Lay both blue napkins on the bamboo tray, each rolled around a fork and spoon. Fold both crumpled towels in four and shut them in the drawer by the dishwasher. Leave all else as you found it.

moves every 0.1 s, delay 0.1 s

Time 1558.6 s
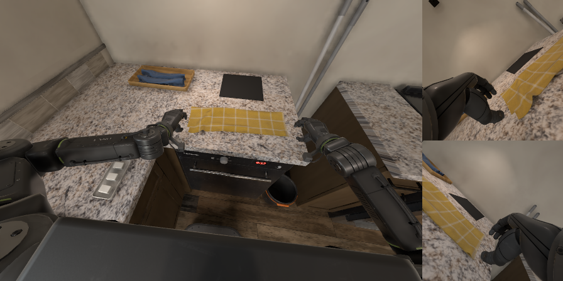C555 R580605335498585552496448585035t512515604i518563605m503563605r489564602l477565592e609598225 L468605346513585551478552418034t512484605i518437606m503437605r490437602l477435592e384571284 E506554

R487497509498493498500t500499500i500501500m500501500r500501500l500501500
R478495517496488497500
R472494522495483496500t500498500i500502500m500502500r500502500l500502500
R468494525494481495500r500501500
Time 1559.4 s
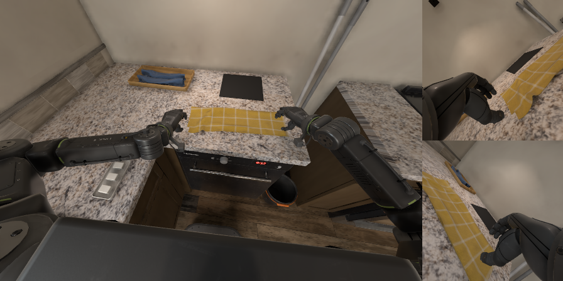C555 R564603347492591541465459584039t512514604i518565605m503565605r489566602l477567592e613591245 L468605346513585551478552418034t512484605i518437606m503437605r490437602l477435592e384571284 E506554

R469497522494479495500t500498500i500501500m500501500r500501500l500501500
R469498521494479495500l500501500
R470498520494479494500i500501500m500501500r500501500l500501500
R471499520494479494500i500501500r500501500
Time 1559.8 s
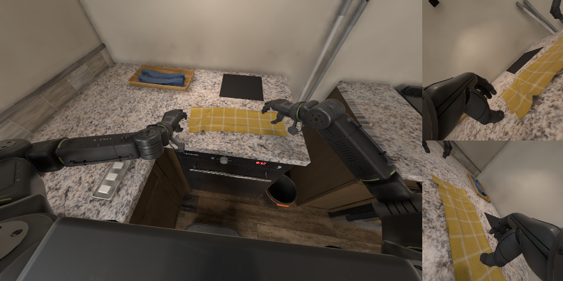C555 R554603354489594531444468576042t512512604i518566605m503566605r489567602l477569592e609589259 L468605346513585551478552418034t512484605i518437606m503437605r490437602l477435592e384571284 E506554

R471501520494480494500t501499500i500501500m500501500r500501500l500501500
R472504520493480494500i500501500r500501500
R472507519493480494500i500501500m501501500r500501500l500501500
R473509519493480493500t500499500
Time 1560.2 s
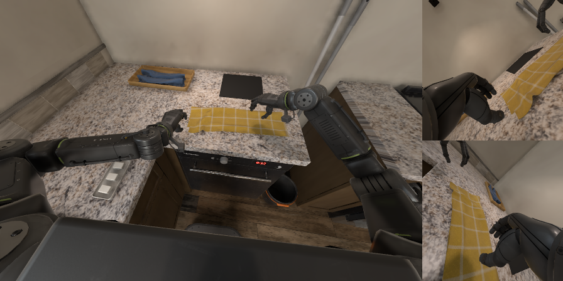C555 R545604361489597521425478563043t513511604i518567605m503567605r489568602l477570592e601587273 L468605346513585551478552418034t512484605i518437606m503437605r490437602l477435592e384571283 E506554

R474512518494480493500i500501500r500501500l500501500
R475514516494480493500m500501500
R476516513495480494500e467487531
R478518510496479495500e470484528
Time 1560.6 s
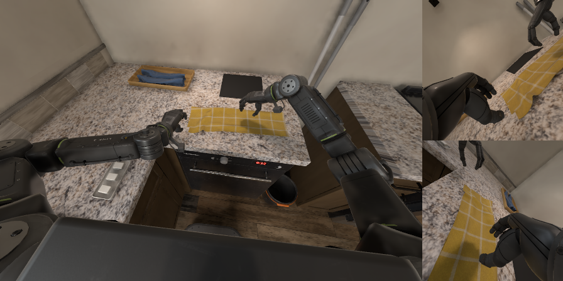C555 R536609367493599511411489545045t513511604i518568605m504568605r489569602l477571592e590584286 L468605346513585551478552418034t512484605i518437606m503437605r490437602l477435592e384571283 E506554

R481520507497480495500e472483525
R485524505498481496500e473485521
R488527502498483497500e475488517
R491525501499486498500e478492513
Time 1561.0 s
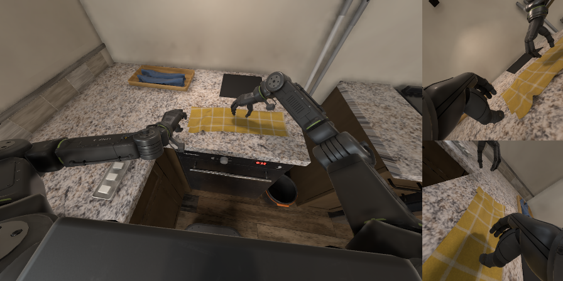C555 R530616370497600505403495523045t513511604i518568605m504569605r489569602l477571592e581579294 L468605346513585551478552418034t512484605i518437606m503437605r490437602l477435592e384571283 E506554

R495521500500490498500e483495510
R498513500500494499500
hold
hold
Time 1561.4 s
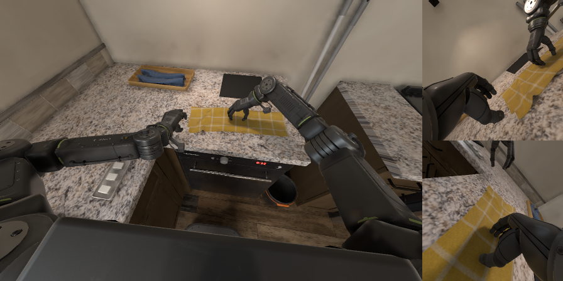C555 R528623370498600504401497511045t513511604i518568605m504569605r489569602l477571592e575577297 L468605346513585551478552418034t512484605i518437606m503437605r490437602l477435592e384571283 E506554

hold
R500499498
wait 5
R501499498
hold
hold
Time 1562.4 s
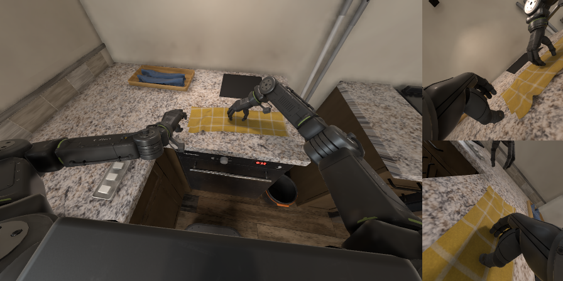C555 R528623370498600504401497511045t513511604i518568605m504569605r489569602l477571592e575577298 L468605346513585551478552418034t512484605i518437606m503437605r490437602l477435592e384571283 E506554

R501499499
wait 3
R501500498
R501501498
R501503498
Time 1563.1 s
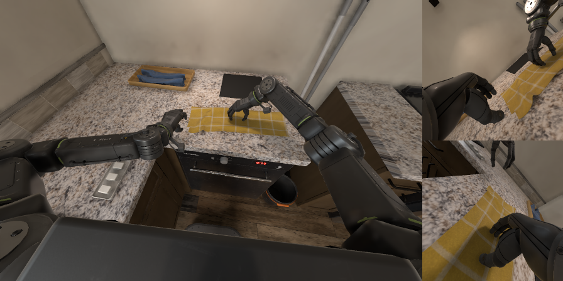C555 R528623370498600504401497511045t513511604i518568605m504569605r489569602l477571592e575577298 L468605346513585551478552418034t512484605i518437606m503437605r490437602l477435592e384571283 E506554

R500503499
R500504499
hold
R501503499
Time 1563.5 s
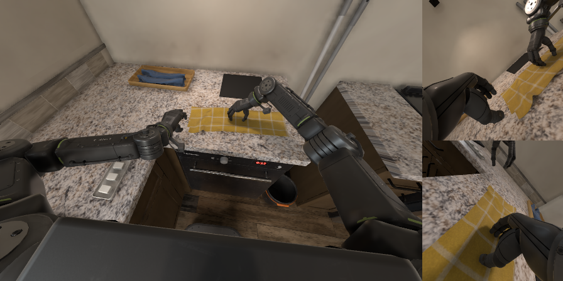C555 R528624370498600504401497511046t513510604i518568605m504569605r489569602l477571592e574577298 L468605346513585551478553418034t512484605i518437606m503437605r490437602l477435592e384571284 E506554

hold
Rt500500501
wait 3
R500502499500500500500
R500500499499500500500t499499500
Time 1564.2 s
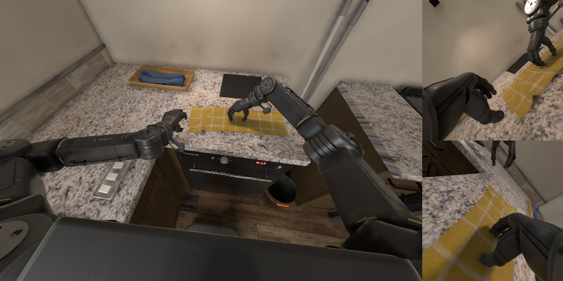C555 R529624371498600504401498511045t513511605i518568605m504569605r489569602l477571592e574577298 L468605346514585551478553418034t512484605i518437606m503437605r490437602l477435592e384571284 E506554

R500499499499499499500
hold
Rt499499500
hold
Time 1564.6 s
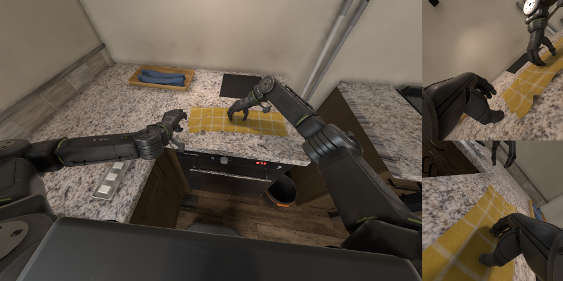C555 R528624370500600503401499511046t513510605i518568605m504569605r489569602l477571592e574577298 L468605346513585551478552418034t512484605i518437606m503437605r490437602l477435592e384571283 E506554

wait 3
Rt501500500
hold
R500501498
R501502498t500502500i500499500m500499500r500499500l500498500
R501503498t500505499i500497500r500494500l500494500
R501504499t501512499i500494500m500497500
Rt502520497i500490499m500494499r500495500l500495500
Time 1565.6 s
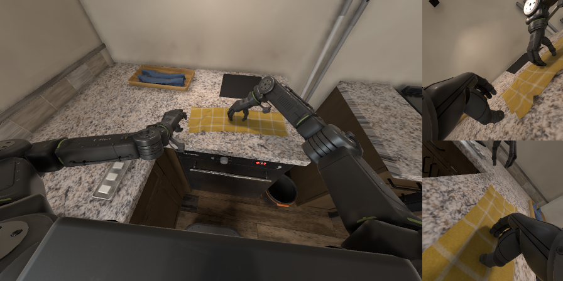C555 R529624370500600503401499510043t512511604i518567605m504568605r489566602l477567592e574577298 L468605346513585551478553418034t512484605i518437606m503437605r490437602l477435592e384571283 E506554

R500503499t501515498r500496500l500497500
Rt501508499m500495500r500495500l500495500
Rt500501500m500497500r500495500l500495500
Rt500497501i500499501m500499501r500498500l500498500
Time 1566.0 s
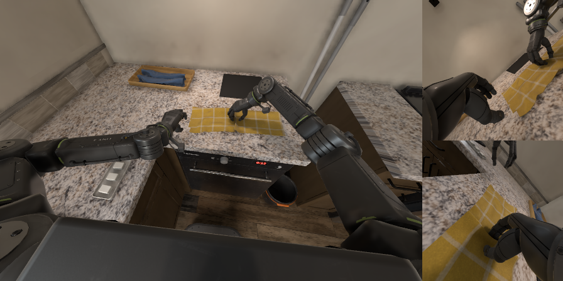C555 R528624370499600503401499510021t513526603i518559604m504561605r489560602l476562592e573577299 L468605346514585551478552418034t512484605i518437606m503437605r490437602l477435592e384571283 E506554

Rt499491502i500503501m500503501r500504500l500504500
Rt499487502i500506501m500505501r500508500l500508500
Rt499488501i500507500m500505500
Rt500488500i500507500m500504500
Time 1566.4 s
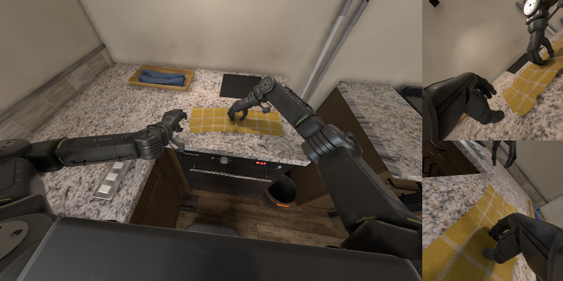C555 R528624370499600503401499510030t512520604i518562605m504563605r489564602l476566592e573577299 L468605346513585551478553418034t512484605i518437606m503437605r490437602l477435592e384571284 E506554

Rt500490500m500503500
Rt501491500
Rt501497501i500500501m500499500r500499500l500499500
Rt501508500i500497500r500495500l500495500
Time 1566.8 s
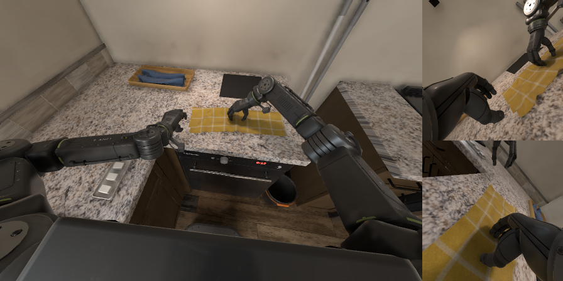C555 R528624370499600503401499510042t512511604i518566605m504566605r489566602l476568592e573577299 L468605346513585551478553418034t512484605i518437606m503437605r490437602l477435592e384571284 E506554

Rt501519497i500492499m500496499
Rt503529493i500487498m500493499
Rt503526493i500487498m500493499r500497500l501497500
Rt501512497m500494500r500495500l501496500
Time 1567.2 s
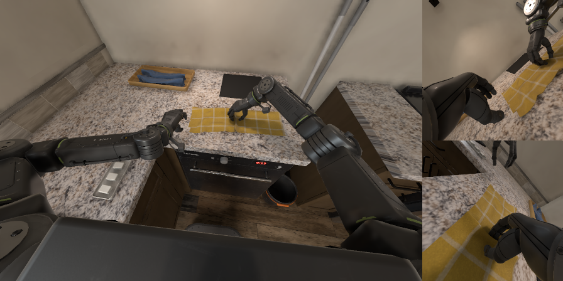C555 R528624370499600503401499510015t514532601i518558604m504561604r489561602l476563592e573577299 L468605346513585551478552418034t512484605i518437606m503437605r490437602l477435592e384571283 E506554

Rt498480505i500508502m500504501r500502500l500502500
Rt498473506i500511502m500507502l500504500
R501499499500500500500t498475505i500512502m500508502
R500500499t499488501i500511501
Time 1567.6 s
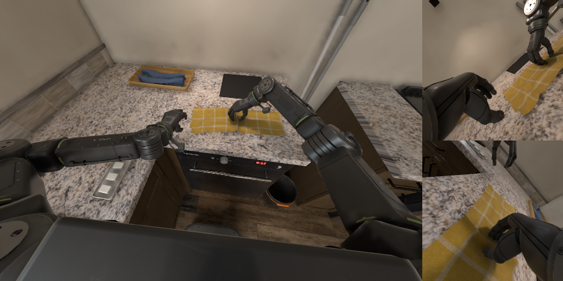C555 R528624370499600503401499510028t513521604i518560605m504562605r489562602l477564592e573577299 L468605346513585551478553418034t512484605i518437606m503437605r490437602l477435592e384571284 E506554

Rt500493501m499503501
Rt500496500m499502500
Ri500501500
Ri500498500m500501500
Ri500496500
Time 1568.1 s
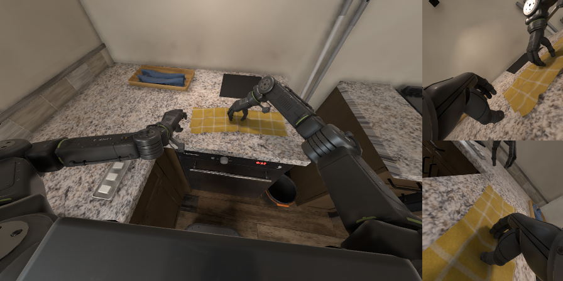C555 R528624370499600503401499510040t512514604i518567606m503565606r489563602l477565592e573577299 L468605346513585551478553418034t512484605i518437606m503437605r490437602l477435592e384571283 E506554

Rt500498500i500496500
Ri500496500m500499500
Rt500499501i500496500
Rt500500501i500496500
Rm500499500
Rt500501500
hold
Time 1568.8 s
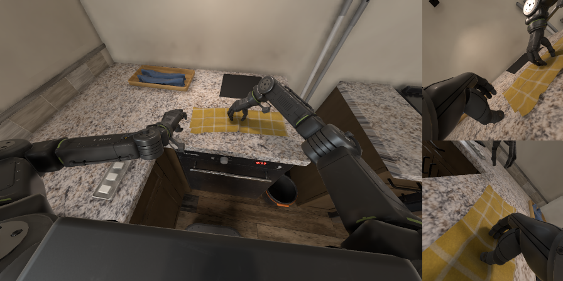C555 R528624370499600503401499510036t512514605i517562606m503564606r489563602l477565592e573577299 L468605346513585551478553418034t512484605i518437606m503437605r490437602l477435592e384571283 E506554

Ri500499499
Rt500501499
hold
Ri500502500r500501500
Ri500503501m500501500r500502500l500501500
R501502498i500502501m501500500r501500500
R501503499t500501500r500499500l500499500
Ri500499500m500499500r500499500l500501500
Rt501505500i500497500m500498500r500495500l500495500
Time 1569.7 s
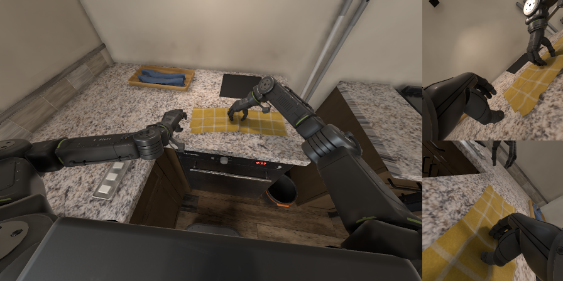C555 R528624370499600503401499510035t512515604i517562605m504563605r490563602l477565592e573577299 L468605346513585551478553418034t512484605i518437606m503437605r490437602l477435592e384571283 E506554

Rt501516498i500492499m500496499r500494500l500494500
Rt503527493i500486497m500492498l500493500
Rt504533487i500481494m500489497r500495500l500495500
Rt503523490m500491498r500495500l500495500
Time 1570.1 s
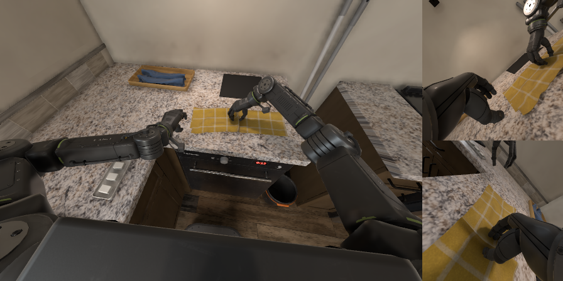C555 R528624371499600503401499510017t513528603i517556605m504559604r490558602l477560592e573577299 L468605346513585551478553418034t512484605i518437606m503437605r490437602l477435592e384571284 E506554

Rt500507497i499492498m500495499r500494500l500495500
R501502498t500504499i499494499m500498500r500497500l500497500
Rt499496502i499498500m500500501r500501500l500500499
R501503498500500501500t499488504i500503501m500502501r500503500l500503500
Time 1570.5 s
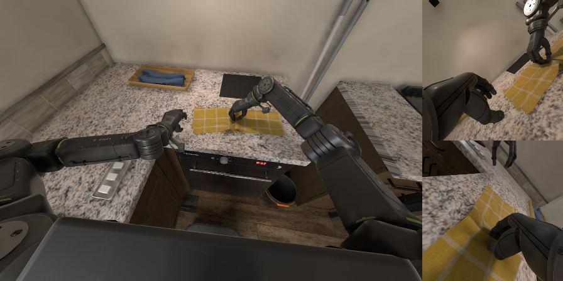C555 R528624370499600503401499510002t514537600i517551604m503553604r490552602l477554592e573577299 L468605346513585551478553418034t512484605i518437606m503437605r490437602l477435592e384571283 E506554

Rt499488504m500501501r500502500l500502500
Rt499489504i501504502m500501501
Rt499492503i501505502m500502501r500499500l500499500
Rt500496502i500503501m500501501r500497500l500496500
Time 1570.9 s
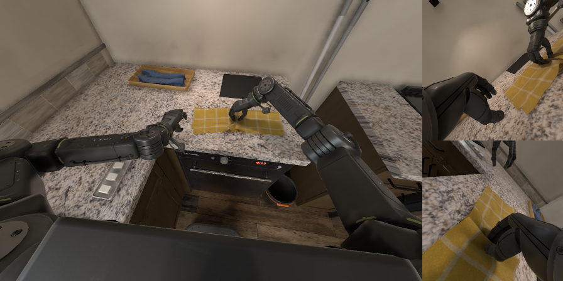C555 R528624370498600503401498510011t513529603i517552604m503554605r490554602l477556592e573577299 L468605346513585551478553418034t512484605i518437606m503437605r490437602l477435592e384571284 E506554

R502504499500500501500t501509497i500496499m500497499r500495500l500495500
Rt503520492i499489497m500493498
R502503499500500502500t504528486i499485494m500491496
Rt504524486i499485494m500492497r500498500l500498500
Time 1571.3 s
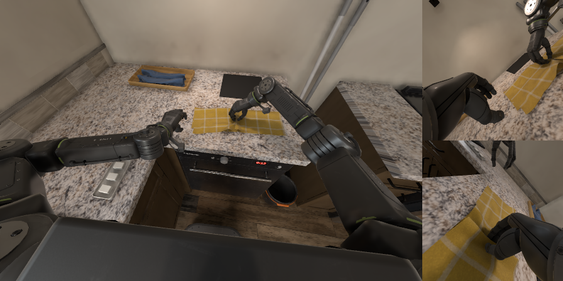C555 R528624370497600503401497510004t513535602i517551604m503552604r490550602l477552592e573577299 L468605346514585551478553418034t512484605i518437606m503437605r490437602l477435592e384571284 E506554

R502502499501500502500t504524486i500485494r500498500
Ri500484494m501492497
Rt505524486r500498500l500498500
R501503499500500501500i500483493m501491497r500497499
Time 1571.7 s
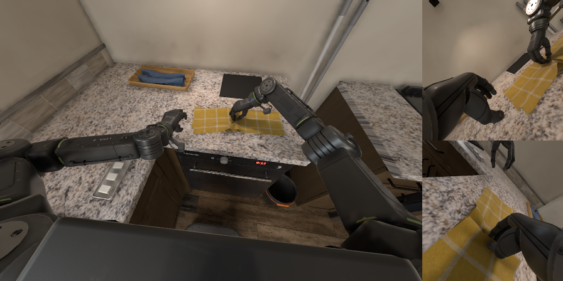C555 R528624370495600504401494510001t512537601i517550604m503551604r489549603l476550592e574578298 L468605346513585551478552418034t512484605i518437606m503437605r490437602l477435592e384571283 E506554

Rt505525486
Rm500491496l501499500
Rt504525485i497483493m500490496r500497500l500499500
R501503498500500500500t504525485l500498500
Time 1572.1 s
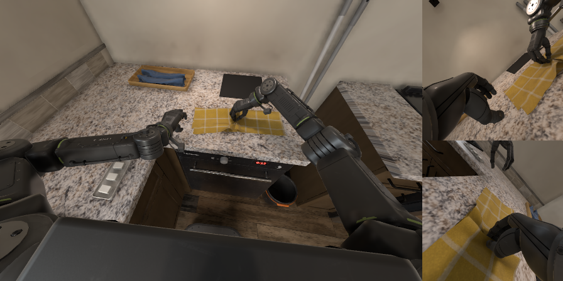C555 R528624371494600504401493510000t514538601i520549604m504550605r489548602l477548592e573578298 L468605346513585551478553418034t512484605i518437606m503437605r490437602l477435592e384571283 E506554

hold
Rt505525485i502482493
Rm500490496
Rt506526485
Ri503482492r500498499
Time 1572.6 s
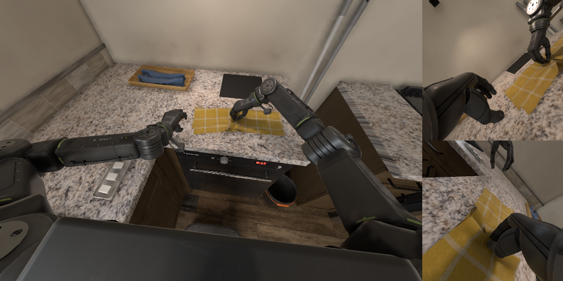C555 R528624371493600504401493510000t511538602i513549605m503550605r489546603l476546592e574578298 L468605346513585551478553418034t512484605i518437606m503437605r490437602l477435592e384571284 E506554

hold
Rt505527484i501481492m501489496l500499500
hold
Rm501489495r501498500
Rr501497500l500499500
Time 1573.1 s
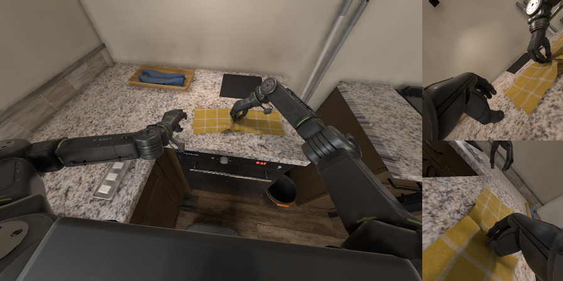C555 R528624371493600504401493510000t515538602i521549605m504549605r489545603l476545592e574578298 L468605346513585551478553418034t512484605i518437606m503437605r490437602l477435592e384571284 E506554

R500503498t503528483
R500500498501501500500
R500497498502501499500
R501492498503501499500i496481491m499489495
R500486498504501499500
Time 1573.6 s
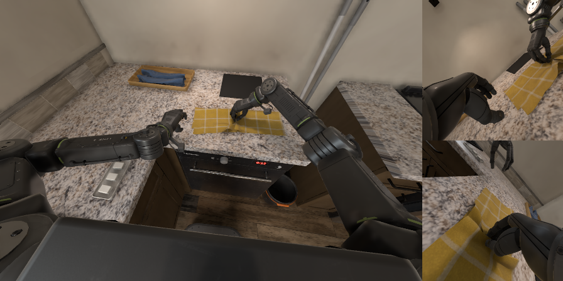C555 R528624370494600505401493511000t515538602i521549605m505549605r489545603l476545592e574578297 L468605346513585551478552418034t512484605i518437606m503437605r490437602l477435592e384571283 E506554

R501483498
R500481497i499479491m501489495l501499500
R501482497
R500482497e505489502
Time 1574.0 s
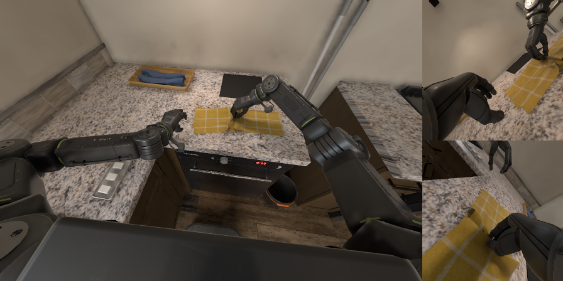C555 R528619370495600508401494511000t513538602i517550606m502548605r490543603l476544592e577577296 L468605346513585551478553418034t512484605i518437606m503437605r490437602l477435592e384571283 E506554

R500482497t504528482r500499499e506487503
R500482497t504529482e506486503
R500483497i498479490m501489494
R500485497
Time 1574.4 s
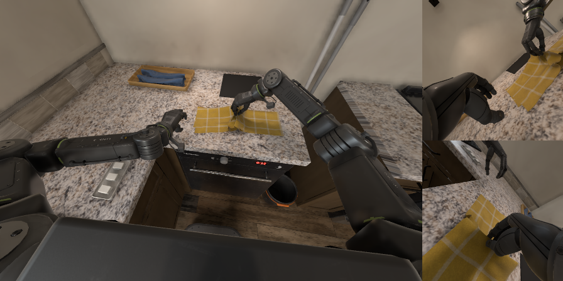C555 R528613369495600508401494511000t514538602i518549606m503548606r490543602l477544592e580574297 L468605346513585551478552418034t512484605i518437606m503437605r490437602l477435592e384571283 E506554

R500488497
R500491497r500498500
hold
hold
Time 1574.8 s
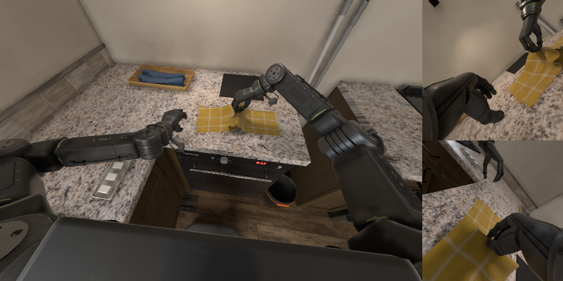C555 R528609369495600508401494511000t514538603i519549606m502548605r489543602l477544592e581572297 L468605346513585551478552418034t512484605i518437606m503437605r490437602l477435592e384571283 E506554

hold
R501499499
R501494498
R500488498e501491502
R500480497e504485502
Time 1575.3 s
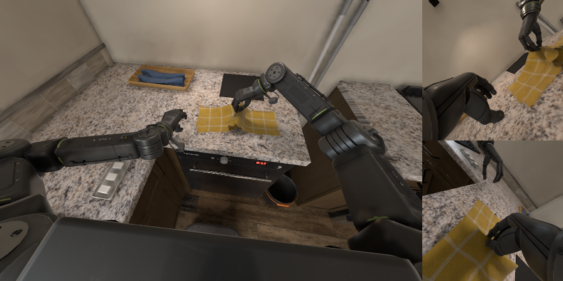C555 R528608369495600508401494511000t514538603i519549606m502548605r489542603l477544592e581571297 L468605346513585551478552418034t512484605i518437606m503437605r490437602l477435592e384571283 E506554

R500474496e505481503
R500469495e506480502
R499467494e506478502
R499467494e506474502
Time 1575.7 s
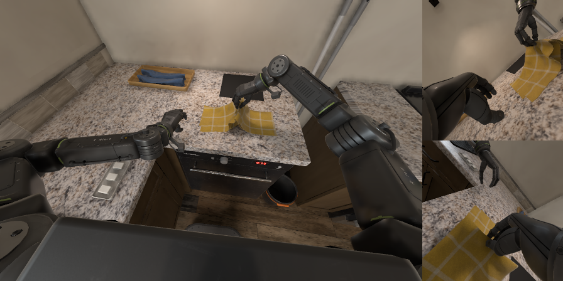C555 R528601368495600508401494511000t514538603i519549606m502548605r489542603l477544592e584566297 L468605346513585551478552418034t512484605i518437606m503437605r490437602l477435592e384571283 E506554

R499468494500500500500e506473501
R500468494
R500468494e502478502
R500468493e504477499
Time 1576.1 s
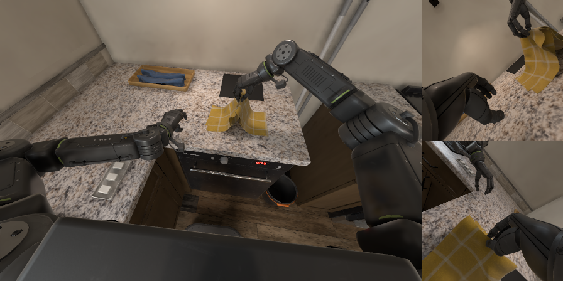C555 R527590367495600509401494511000t514538603i519549606m502548605r489542603l477544592e586558297 L468605346513585551478552418034t512484605i518437606m503437605r490437602l477435592e384571283 E506554

R499468493e502476501
R499470492e503478498
R499473493e501480499
R500479494e501484499
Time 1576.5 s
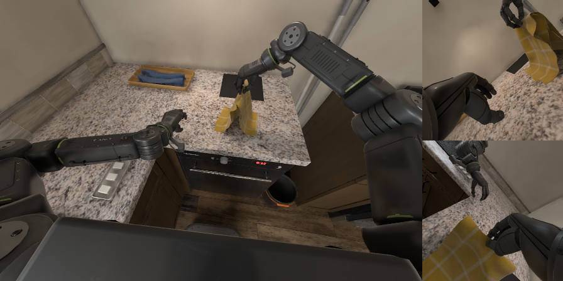C555 R527580365495600509401494511000t514538603i519549606m502548605r489542603l477544592e588550297 L468605346513585551478552418034t512484605i518437606m503437605r490437602l477435592e384571283 E506554

R500485495
R500490497
hold
hold
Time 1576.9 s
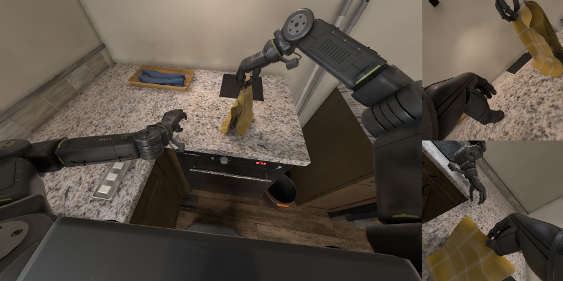C555 R527574363495600509401494511000t514538603i519549606m502548605r489542603l477544592e588546296 L468605346513585551478552418034t512484605i518437606m503437605r490437602l477435592e384571283 E506554

hold
hold
hold
hold
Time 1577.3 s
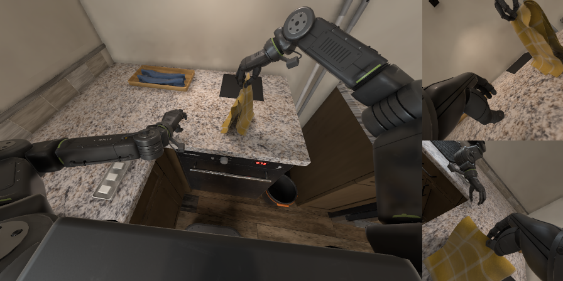C555 R527574363495600508401494511000t514538603i519549606m502548605r489542603l477544592e588546297 L468605346513585551478552418034t512484605i518437606m503437605r490437602l477435592e384571283 E506554

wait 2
R500495497
R499489495
R498481492e501487498
R496476490e501481497
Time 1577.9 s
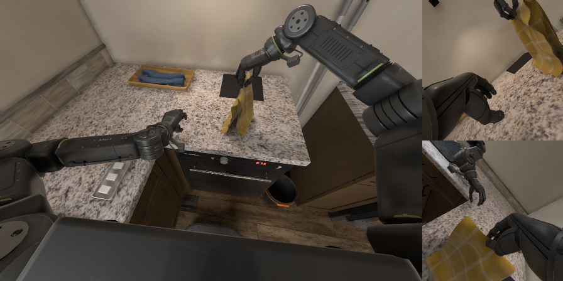C555 R527572363495600508401494511000t514538603i519549606m502548605r489542603l477544592e588545296 L468605346513585551478552418034t512484605i518437606m503437605r490437602l477435592e384571283 E506554

R495476487e503481495
R494478485
R494481482501500500500
R493484481
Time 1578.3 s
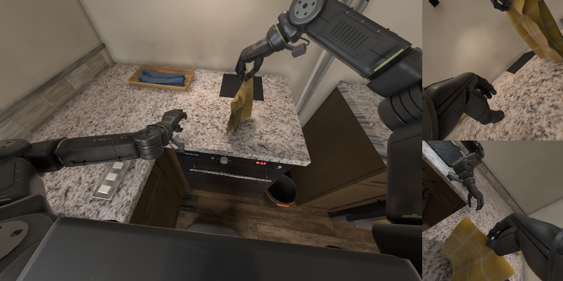C555 R525564359495599509401494511000t514538603i519549606m502548605r489542603l477544592e590539295 L468605346513585551478552418034t512484605i518437606m503437605r490437602l477435592e384571283 E506554

R492486478502501500500
R491488476503502500500
R491490475504503501500
R491493476504503501500
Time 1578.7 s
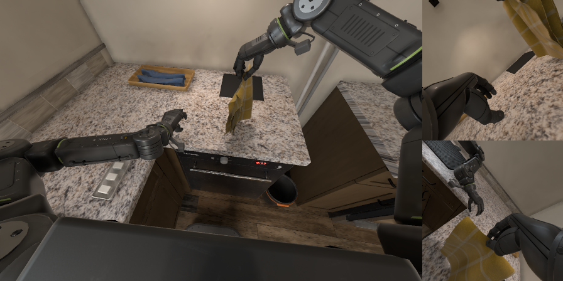C555 R522560352496599512401494513000t514538603i519549606m502548605r489542603l477544592e593537292 L468605346513585551478552418034t512484605i518437606m503437605r490437602l477435592e384571283 E506554

R493496480503502501500
R494498484503502501500
R497499490
hold
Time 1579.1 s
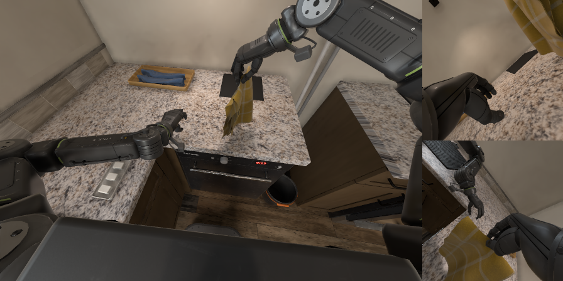C555 R520559346495599516401492515000t514538603i519549606m502548605r489542603l477544592e597536289 L468605346513585551478552418034t512484605i518437606m503437605r490437602l477435592e384571283 E506554

hold
hold
hold
hold
